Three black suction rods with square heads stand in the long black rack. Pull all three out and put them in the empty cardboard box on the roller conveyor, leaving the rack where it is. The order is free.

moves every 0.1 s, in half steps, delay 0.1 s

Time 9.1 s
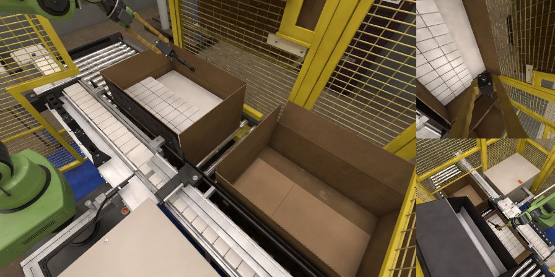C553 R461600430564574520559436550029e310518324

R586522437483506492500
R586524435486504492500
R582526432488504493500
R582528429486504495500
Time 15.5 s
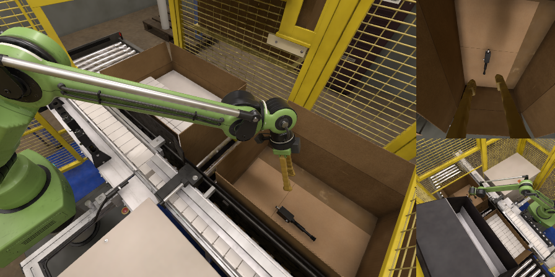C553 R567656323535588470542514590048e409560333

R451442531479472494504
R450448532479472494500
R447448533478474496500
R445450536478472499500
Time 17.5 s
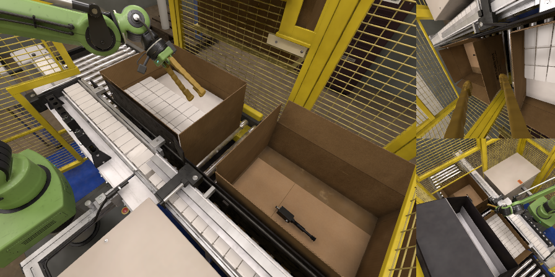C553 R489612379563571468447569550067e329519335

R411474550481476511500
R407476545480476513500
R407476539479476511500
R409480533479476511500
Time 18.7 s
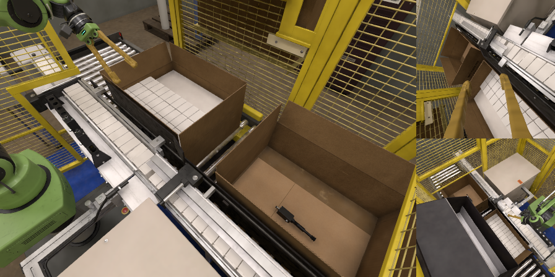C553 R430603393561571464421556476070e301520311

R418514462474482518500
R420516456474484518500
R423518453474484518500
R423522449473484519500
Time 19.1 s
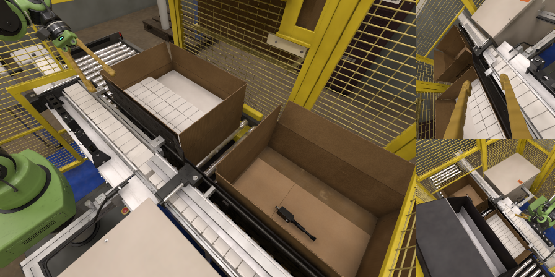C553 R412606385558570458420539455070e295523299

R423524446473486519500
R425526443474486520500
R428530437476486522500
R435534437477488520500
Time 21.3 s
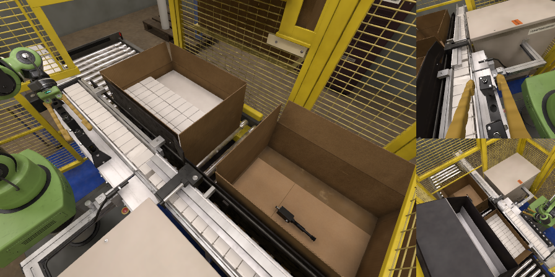C553 R390638357549568446426500433054e291527288

R500510497
hold
hold
R497498498500500500460
R497500498500500500460
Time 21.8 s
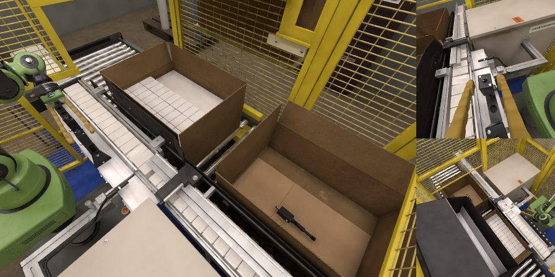C553 R390641357549568446426500433054e292526290

R497500498500500500460
R498500499500500500460
R498498499500500500460
R498498499500500500464
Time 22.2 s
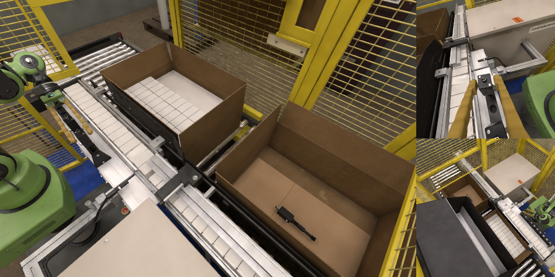C553 R390641357549568446426500433036e292526290

hold
hold
hold
hold
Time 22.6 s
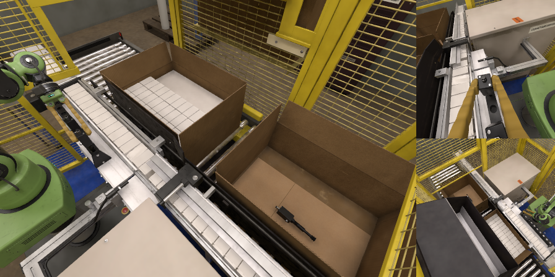C553 R390641357549568446426500433029e292526290

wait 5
R497498498
hold
hold
hold
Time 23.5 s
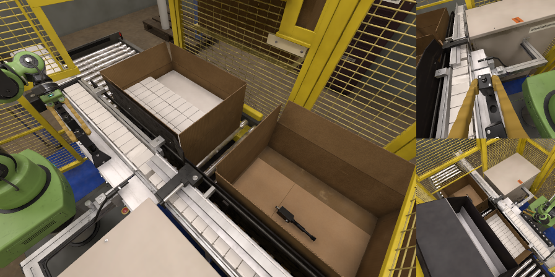C553 R390641357549568446426500433029e292526290

R497490498
R497478498
R497466498
R498458499
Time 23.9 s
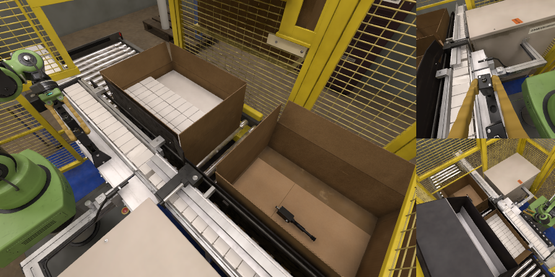C553 R390638357549568446426500433029e290527288

R498460499
R498468499
R498482499
hold
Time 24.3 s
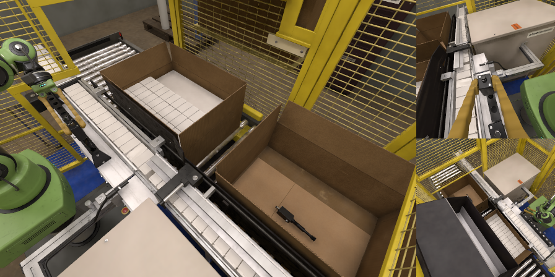C553 R390630357549568446426500433029e287530282

hold
hold
hold
R497476498
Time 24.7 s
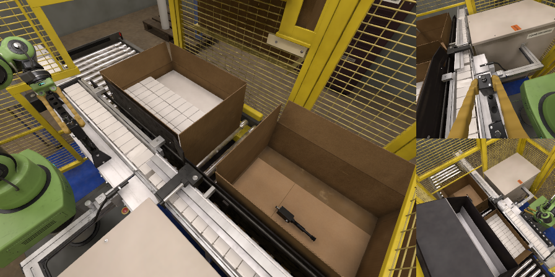C553 R390630357549568446426500433029e287531282

R500450500
R513434510502504497500
R529428525505508494500
R547432541506510492500
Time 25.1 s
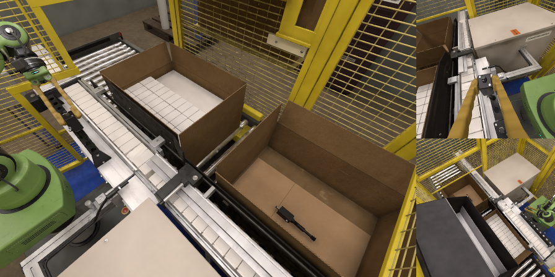C553 R392618359549569446424502435029e284532279

R561438552509512489500
R570448556511514486500
R576452556512514484500
R577458554512514484500
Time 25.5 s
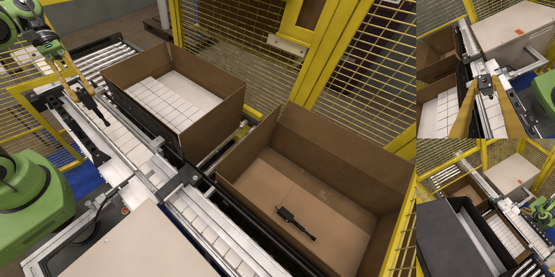C553 R407605370548569445418512444029e290526292

R581462552515514484500
R588466550517512485500
R589470545518510483500
R594476539519508482500
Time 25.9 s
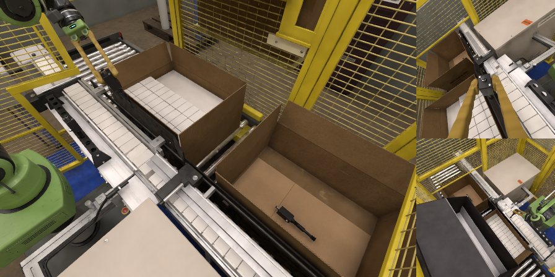C553 R426597382550569448415527455029e299521308

R598484533520506480500
R603492524522506481500
R603498516525504484500
R606504506528500484500
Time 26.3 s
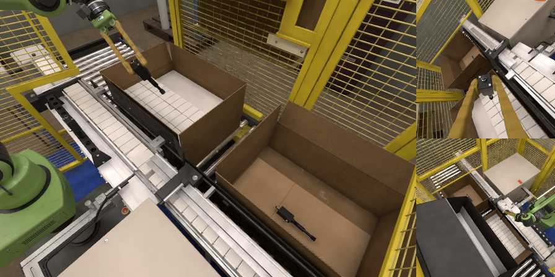C553 R449594389555570455417544466029e307519320

R605510498528498484500
R603516488527498485500
R602520482528498486500
R600522476529498489500
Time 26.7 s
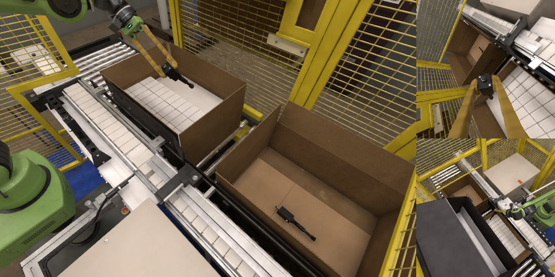C553 R473597388562572470422558477029e314518327

R596524470527498491500
R596528468526498492500
R594528464526498495500
R593528458526500495500
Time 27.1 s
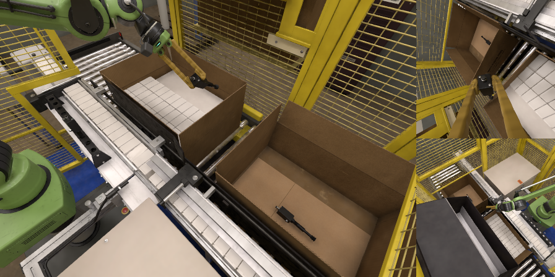C553 R495603382567573486425566489029e323518332

R591526457526502495500
R591528457525502497500
R590530455524502498500
R588530454524504501500
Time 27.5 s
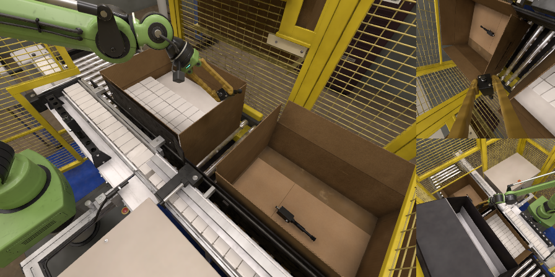C553 R516609373568573499427568503029e337520334

R588534451526504502500
R584540453526502505500
R581546454525502510500
R579552457525504514500
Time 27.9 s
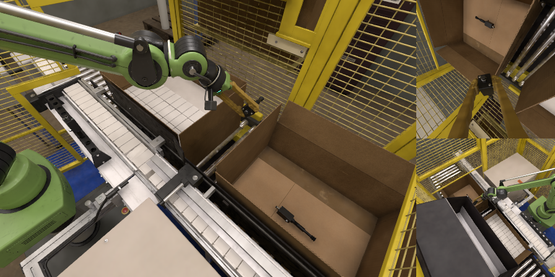C553 R536617363565575512424563518029e355524334

R575558459524504518500
R569566462523502525500
R564572466521500529500
R556576470515500529500
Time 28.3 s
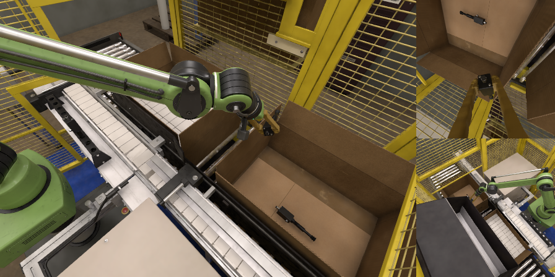C553 R553631354552581525416545530029e378535331

R551578473511502529500
R544578479505502529500
R537580481502502527500
R536586482500502526500
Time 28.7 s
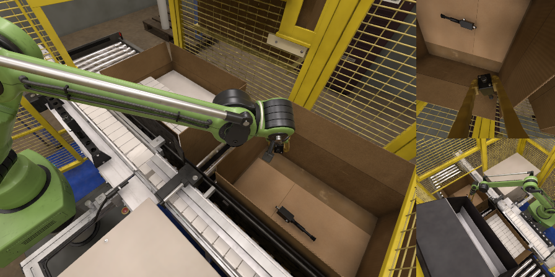C553 R564649349533589531408522533029e401552328

R532588484496502525500
R531596483493502522500
R525600487491502518500
R520600487492502514500
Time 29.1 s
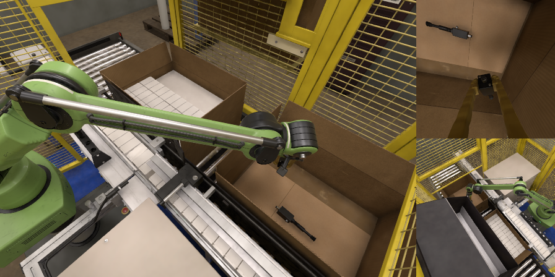C553 R571670345516595527406506534029e419573327

R516598492493502510500
R510590493494502508500
R508584496495500506500
R505574496498500503500
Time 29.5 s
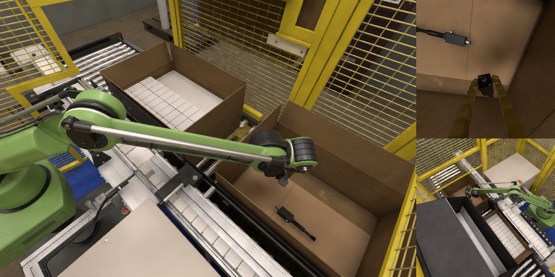C553 R575692344509597522406501535029e429591328

R501564496
R498554493
R497542488
R495530486499500502500
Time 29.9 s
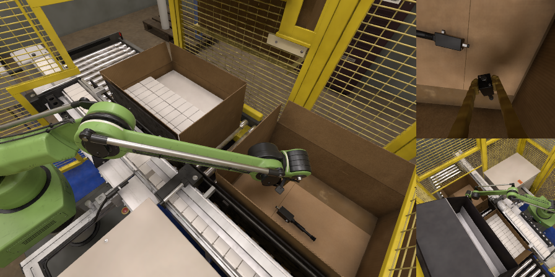C553 R575706343508597522406500535029e433600328

R494524488
R496518492497500500519
hold
R500502497500500500500
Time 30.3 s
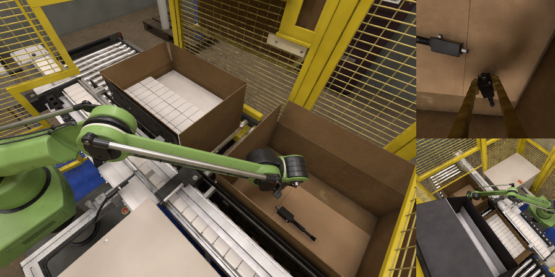C553 R574710341508597521406500535029e434602327

hold
hold
R500500500
hold
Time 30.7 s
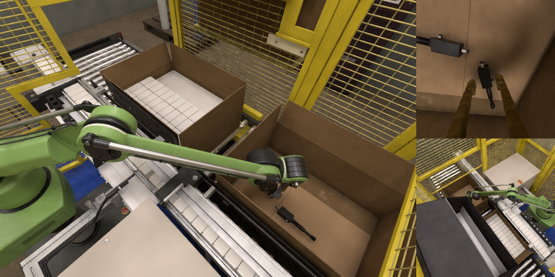C553 R574710341508597521406500535048e434603327

hold
hold
R498478499
R497452500
R494430501501500498500
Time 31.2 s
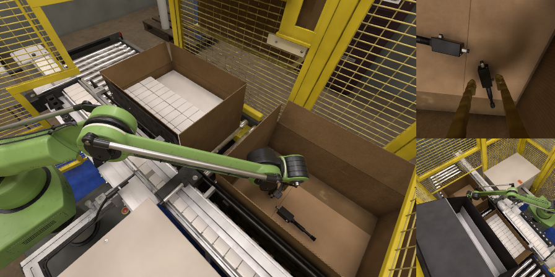C553 R575708341508597521406500535048e433602327

R494414501504498495500
R490402503505498494500
R485398506506498492500
R481398508506496489500
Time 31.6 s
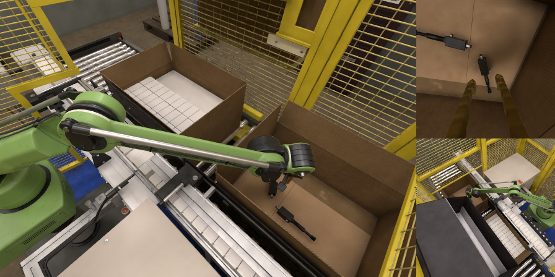C553 R573690342510597523406502534048e428590327

R478396509507496485500
R473400512506496482500
R468400516507496480500
R464406518505496476500
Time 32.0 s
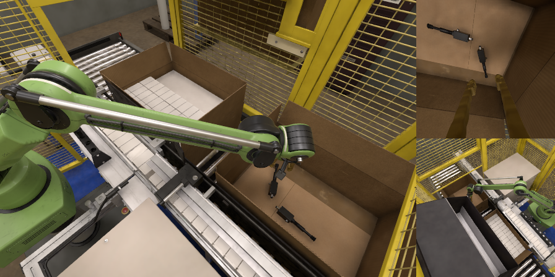C553 R568667344520594527406511532048e417570326

R461410518502496474503
R457414520498496473500
R455420523495496471505
R446424527492496471500
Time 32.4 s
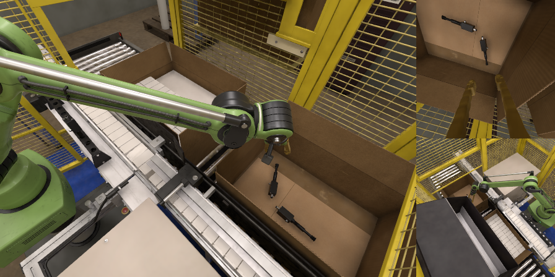C553 R560646349536589529408528529050e398549328

R440428532488496470504
R432436536485496471500
R427444540482494474503
R421452543481496478500
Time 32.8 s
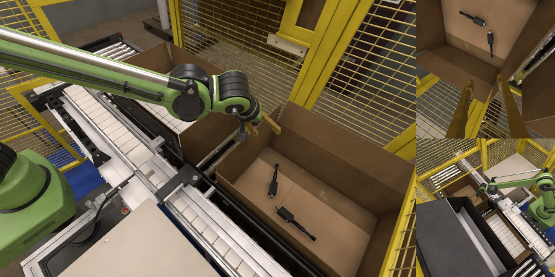C553 R547630356555581523417550522057e375533331

R416460547482496481503
R414466550481496485500
R414472550481496488503
R414476553482494491500
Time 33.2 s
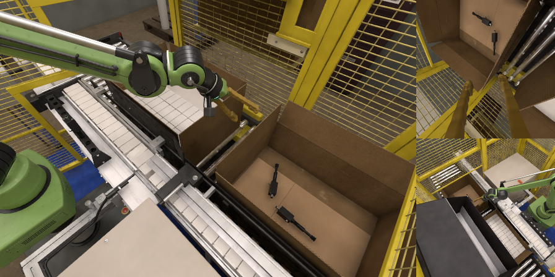C553 R529621367566574513425565511063e353524334

R416476554483494492500
R415474555484496495500
R415474555485496496503
R416474554486496499500
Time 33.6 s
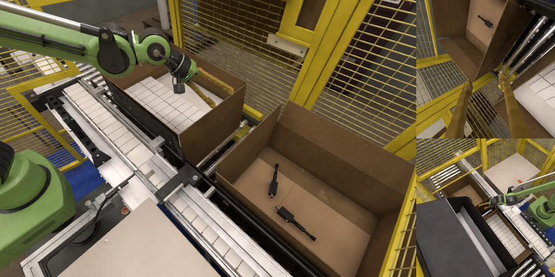C553 R510615380570571505429570499066e335520334

R415472555486496499500
R416472554487496500500
R413472551486496502500
R412472549484496501500
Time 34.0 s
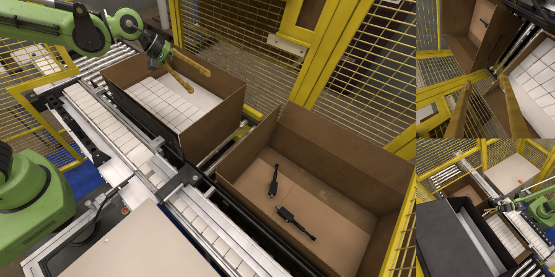C553 R492609392571571499430570489069e322518331

R412474546484496501500
R408476540485494503500
R404476537484494505500
R401480530482494504500
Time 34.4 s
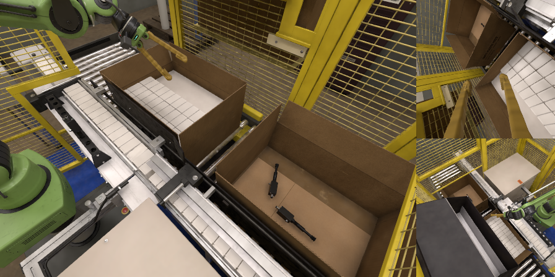C553 R472603403570571492430568478069e312518326

R399486523481494505500
R398490515480494507500
R393494508478492506500
R393498498477492507500
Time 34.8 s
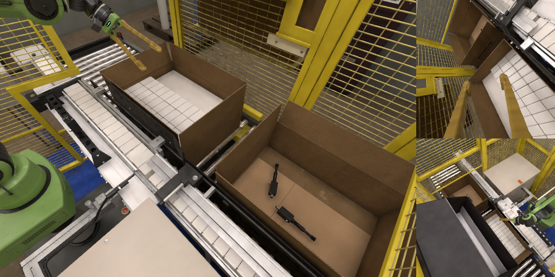C553 R449599409569571485429561465069e305519318

R393504488477492510500
R395510482477492510500
R395514475477492510500
R398516469477492510500
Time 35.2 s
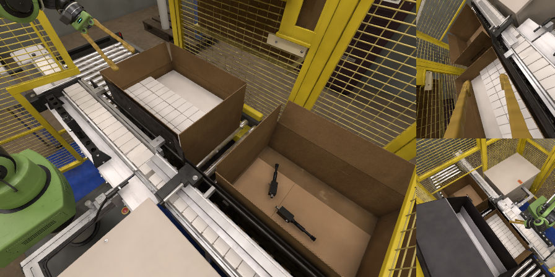C553 R426599407567571477429550450069e301521307

R397520464476492512500
R400524459475492513500
R405526457476492515500
R404528454476492515500
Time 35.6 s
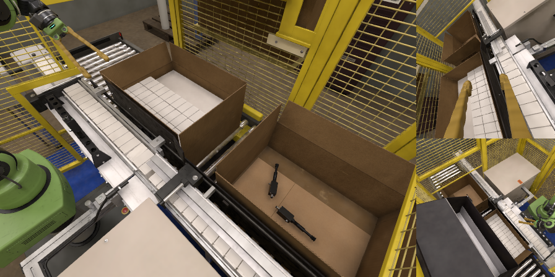C553 R404603400564570469431536438069e300524294

R404530451476492515500
R408532449478494516500
R407534446478494516500
R415538447478494516500
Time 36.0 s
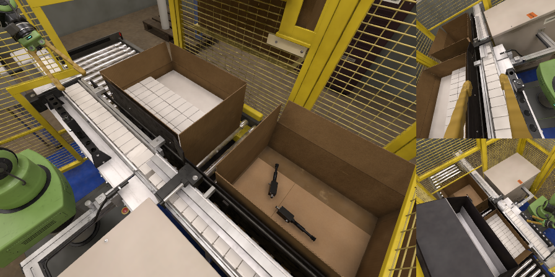C553 R384609390561569461433519428069e303527283

R426540448481494515500
R452542458486496515500
R480546467493500510500
R500542480496502505500
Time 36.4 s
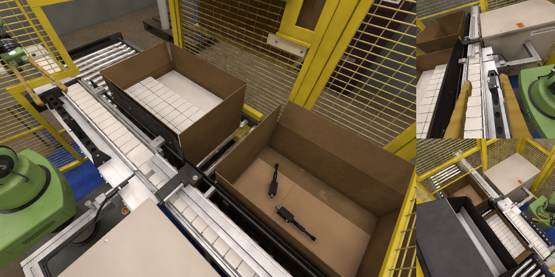C553 R369617379557569455436503423069e308530275

R507530485
R505518491
hold
hold
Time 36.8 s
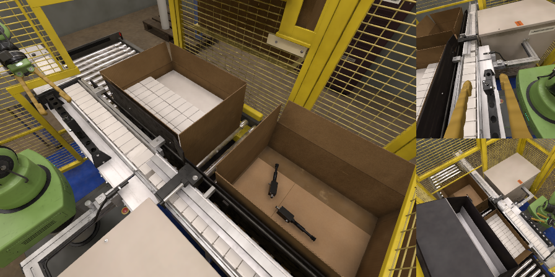C553 R370624376555569453435500424069e306530276

hold
hold
hold
R501520496500500500495
R503540492500498500489
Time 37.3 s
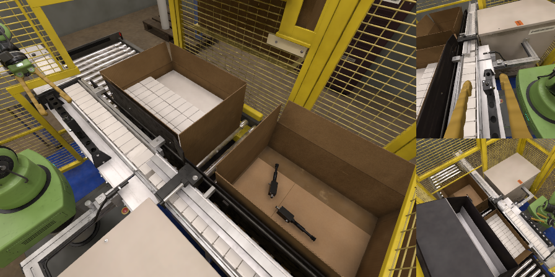C553 R370625376555569453435500424069e306530276

R506548492
R507548490502500501486
R506544492
R505536491
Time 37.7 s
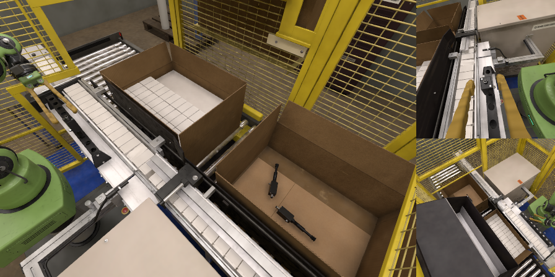C553 R372635374555569454436500423054e305528281

R502528494
R501520496
R500510497
hold
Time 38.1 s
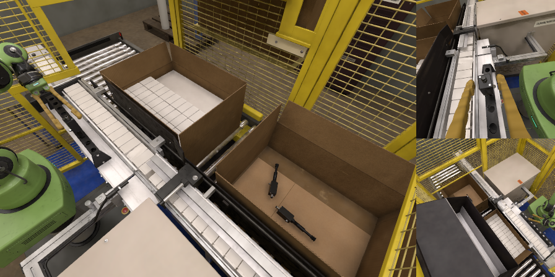C553 R373641374555570454436500423054e305526286

hold
R496500499500500500460
R497500498500500500460
R497500498500500500460
hold
